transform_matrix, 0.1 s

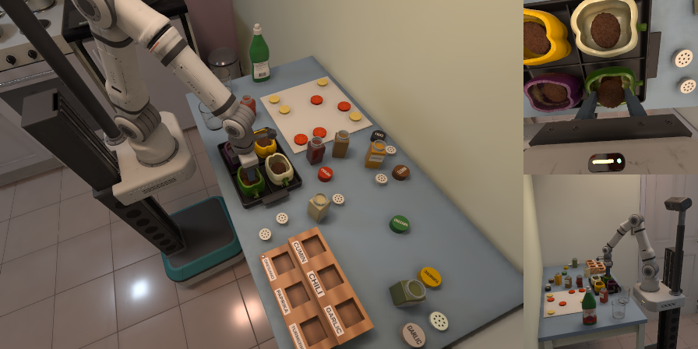R 322 -291 93, 0 0 -100, -5 -100 0, 51. Base. Camera 195 -772 787, 19 53 -83, 90 -43 -7
matrix: 0.999 -0.052 0.001 0.322 -0.052 -0.999 0.001 -0.291 0.001 -0.001 -1.000 0.093; gripper: 0.051
base: 0.000 0.000 0.000

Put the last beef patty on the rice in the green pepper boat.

matrix: 0.999 -0.052 -0.002 0.322 -0.052 -0.999 0.003 -0.292 -0.002 -0.003 -1.000 0.061; gripper: 0.050
